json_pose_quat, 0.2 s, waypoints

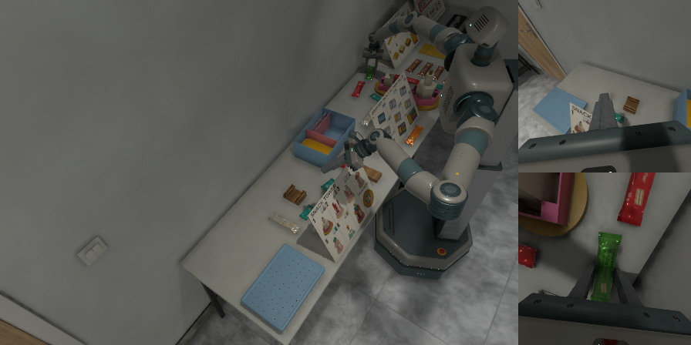R 397 -837 17, 0 0 -100, 99 -16 0, 47. L 617 391 388, 76 11 -64, 14 -99 0, 0. Base. Camera 573 1383 1560, 20 -61 -76, -98 -20 -10
{"right": {"position": [0.397, -0.837, 0.017], "rotation": [0.001, -0.763, -0.646, 0.000], "gripper": 0.047}, "left": {"position": [0.617, 0.391, 0.388], "rotation": [0.031, -0.903, -0.064, -0.424], "gripper": 0.000}, "base": [0.000, 0.000, 0.000]}

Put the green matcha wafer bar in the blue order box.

{"right": {"position": [0.403, -0.816, 0.067], "rotation": [-0.003, -0.766, -0.643, 0.000], "gripper": 0.037}, "left": {"position": [0.616, 0.391, 0.388], "rotation": [0.029, -0.903, -0.065, -0.424]}, "base": [0.000, 0.000, 0.001]}
